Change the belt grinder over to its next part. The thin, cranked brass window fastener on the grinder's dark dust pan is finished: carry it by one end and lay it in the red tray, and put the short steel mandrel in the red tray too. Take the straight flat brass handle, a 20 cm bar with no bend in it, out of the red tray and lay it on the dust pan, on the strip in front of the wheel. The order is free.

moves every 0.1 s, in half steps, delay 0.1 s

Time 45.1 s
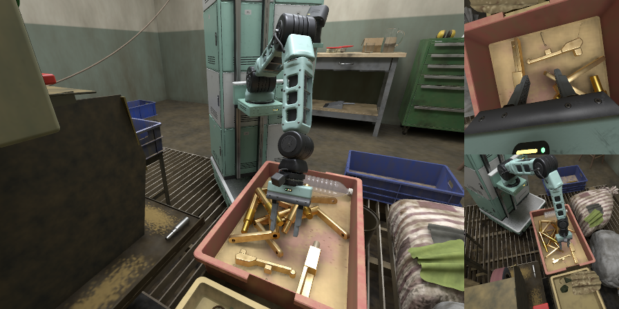C525 R539610366486591460410505544050e544490443

R575502488505508494500e507518493
R552502491501506496500e507514496
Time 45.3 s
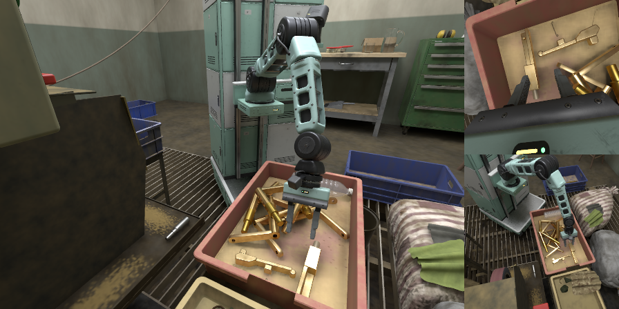C525 R544611365486591462411506546050e545491442

R535500495500504497500e508510497
R521500498501502499500e506508497
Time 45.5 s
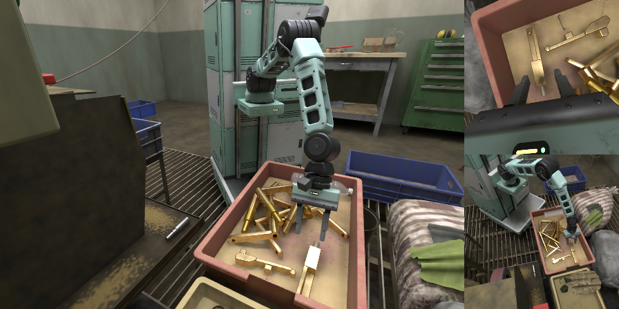C525 R548611364486592462412507548050e546493442

R513498498501502499500e504506498
R507498498e501504499
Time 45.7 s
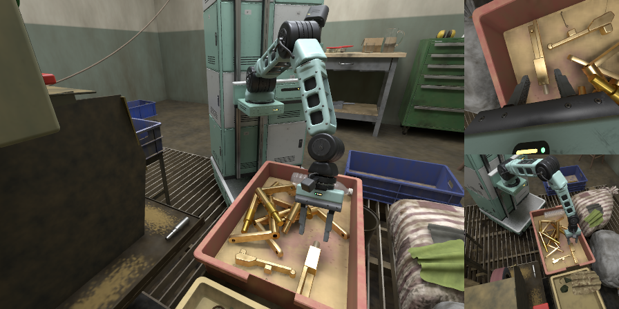C525 R550611364487592463413507548050e546493441

hold
hold
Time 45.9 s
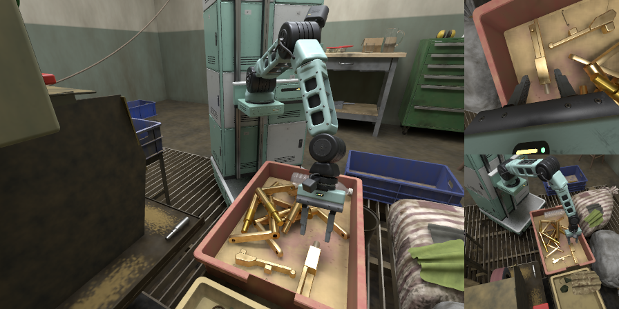C525 R550611364487592463413507548050e547493441

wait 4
R499498501
hold
hold
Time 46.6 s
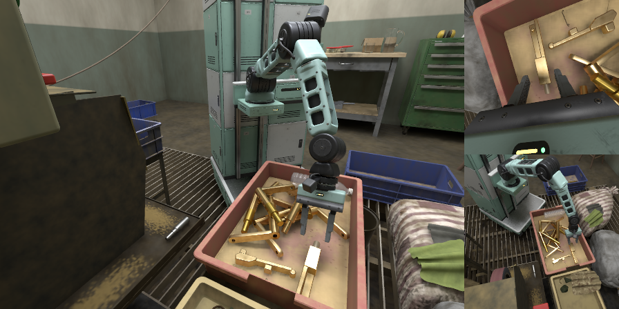C525 R550611364487592463413507548050e546493441

hold
R498514496
R500534489
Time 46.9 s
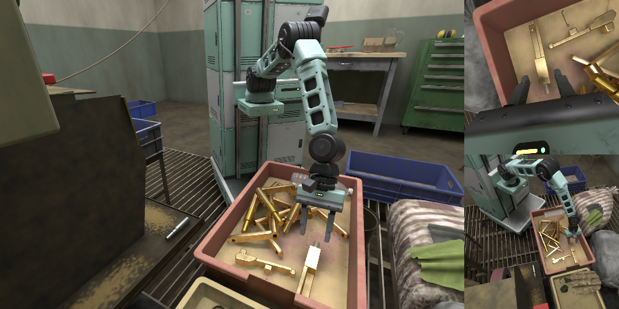C525 R550612363487592463413507548050e546494441

R497550483
R497554480
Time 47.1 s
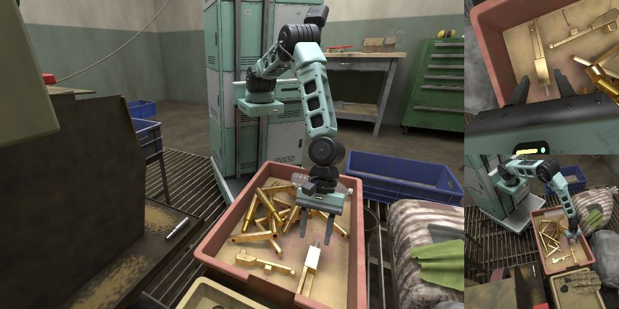C525 R550616362487592463413507548050e546499439

R492552479
R494548480
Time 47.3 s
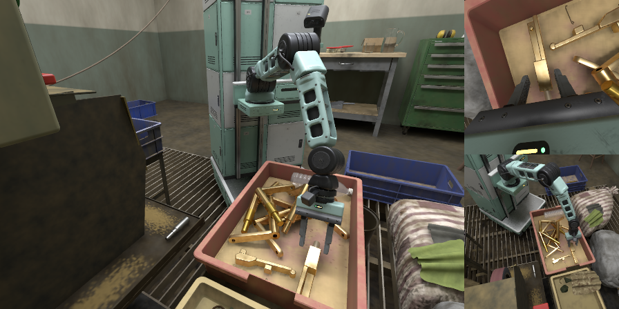C525 R549621360487592463413507548050e546505437

R492536485
R495524490
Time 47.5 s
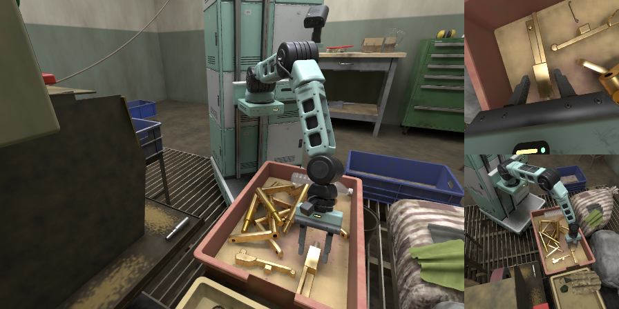C525 R548626358487592463413507549050e545509436

R498514493
R500508497
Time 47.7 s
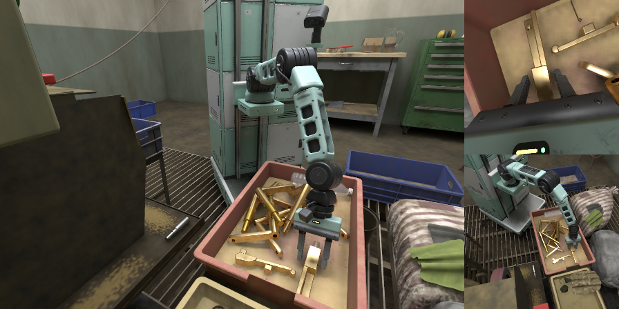C525 R548629357487592463413507548050e545511435

hold
R500500500
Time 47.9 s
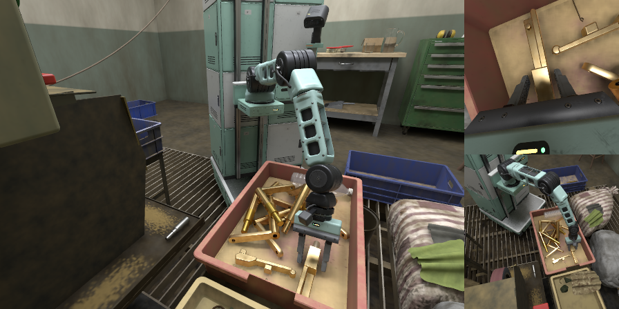C525 R548629357487592463413507548050e545512435

hold
R500498500500500500460
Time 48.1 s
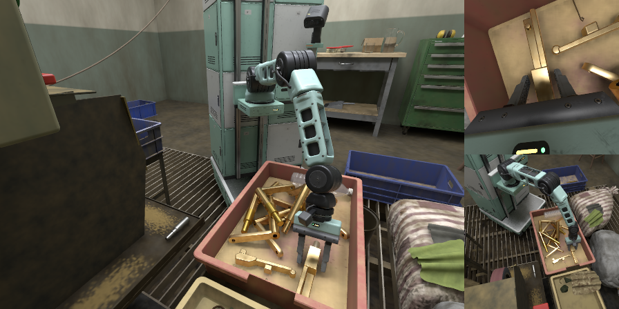C525 R548629357487592463413507548050e545512435

R500496500500500500460
R500498500500500500460
R501498501
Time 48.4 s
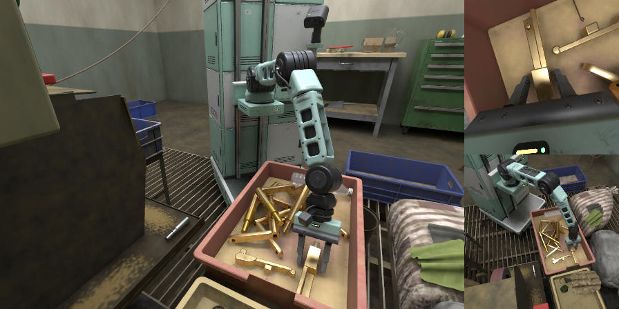C525 R548629357487592463413507548050e544512435

hold
hold
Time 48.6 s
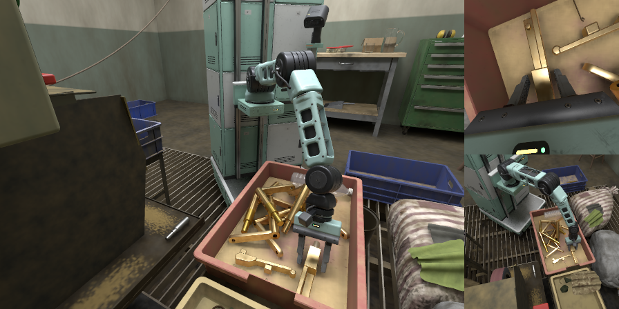C525 R548630357487592463413507548050e544512435

hold
R500498500500500500460
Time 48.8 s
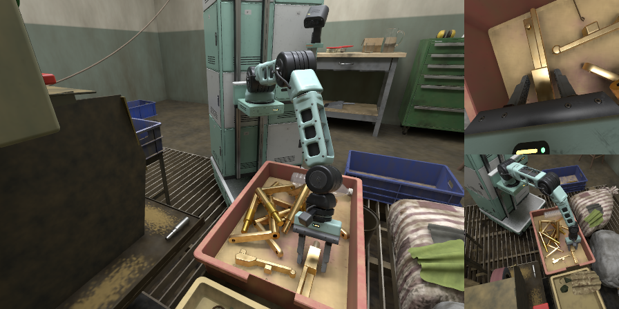C525 R548629357487592463413507548032e544512435

R500498500500500500490
R500498500499500499490
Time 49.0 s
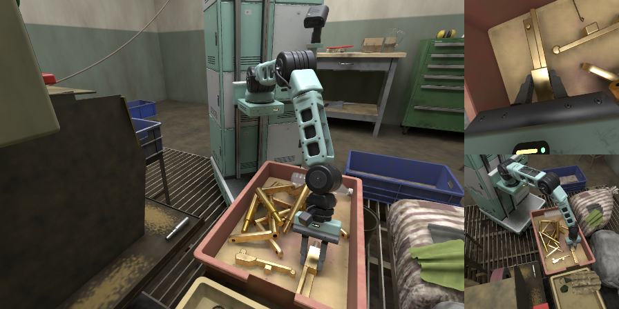C525 R548629357486592463413506548032e544512435

R500498500499500499490
hold
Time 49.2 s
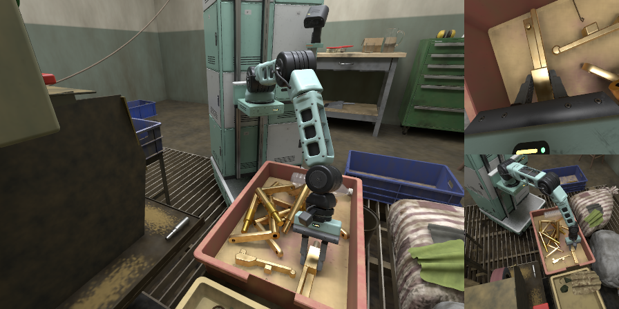C525 R548629357487592463413507548032e544512435

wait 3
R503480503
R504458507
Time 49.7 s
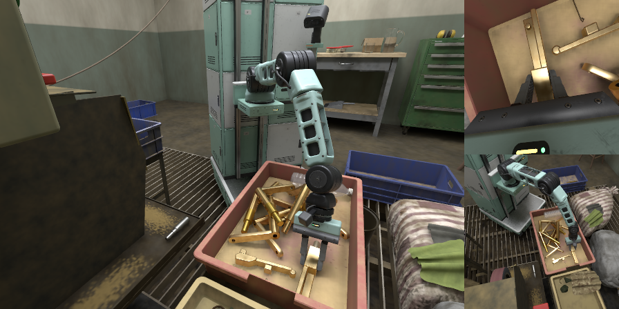C525 R548629357487592463413507548032e544512435

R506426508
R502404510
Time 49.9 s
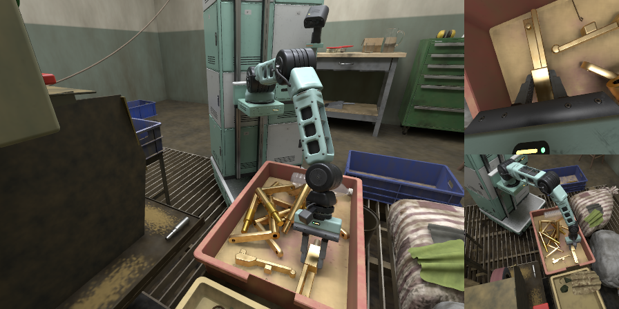C525 R548625358487592463413507548032e544506437

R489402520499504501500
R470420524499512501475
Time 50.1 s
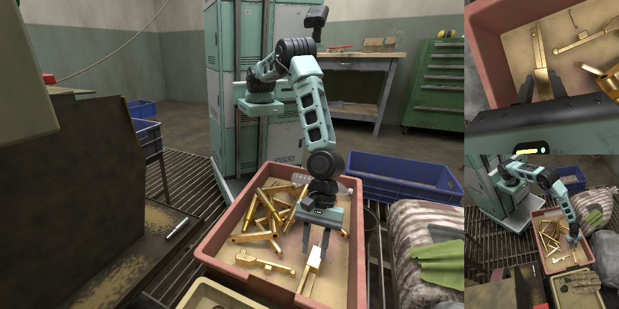C525 R549615359487592462413508548022e543497439

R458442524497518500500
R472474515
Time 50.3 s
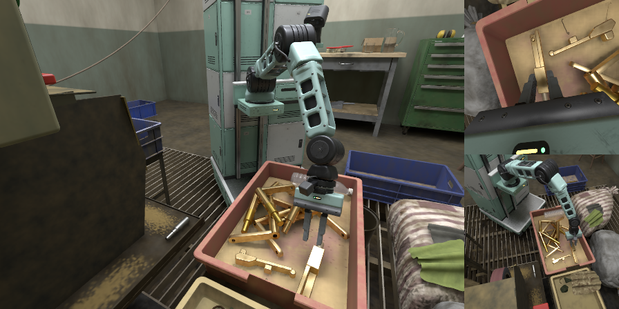C525 R545608361485591462415508552022e543491442

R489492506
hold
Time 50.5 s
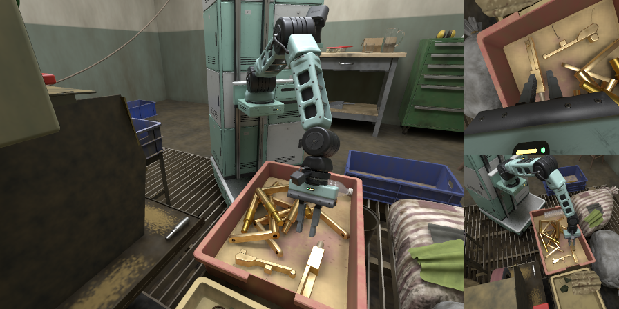C525 R543606362484591462417508555000e543490442

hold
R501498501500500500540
